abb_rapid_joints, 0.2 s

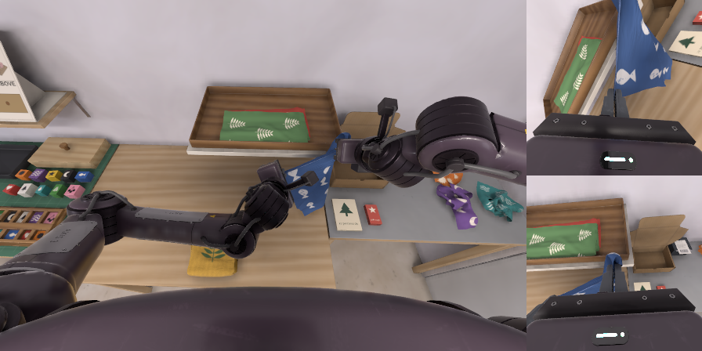R joints 95 69 -90 139 -70 -43 152, 491 -215 1261, 78 0 -63, 0 -100 0, 2. L joints 50 24 -95 122 53 -83 -26, 456 -53 1179, 78 -22 -59, -62 -38 -68, 2. Torso joints 944. Base. Head 0 55. Camera 127 -2 1644, 57 0 -82, 0 -100 0
T_ROB_R: MoveAbsJ [95.0,69.3,-90.4,139.3,-70.0,-42.8,152.1], vmax, fine, tool0;
T_ROB_R: g_MoveTo 2.4;
T_ROB_L: MoveAbsJ [49.9,23.7,-94.7,121.6,52.7,-82.8,-26.4], vmax, fine, tool0;
T_ROB_L: g_MoveTo 2.1;
Set_torso [943.9];
Set_base [0.0,0.0,0.0];
Set_head [0.0,55.0];

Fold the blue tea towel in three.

T_ROB_R: MoveAbsJ [94.6,69.4,-90.7,139.4,-69.3,-44.0,151.5], vmax, fine, tool0;
T_ROB_R: g_MoveTo 0.0;
T_ROB_L: MoveAbsJ [49.4,24.8,-90.3,123.3,48.7,-86.0,-31.4], vmax, fine, tool0;
T_ROB_L: g_MoveTo 4.1;
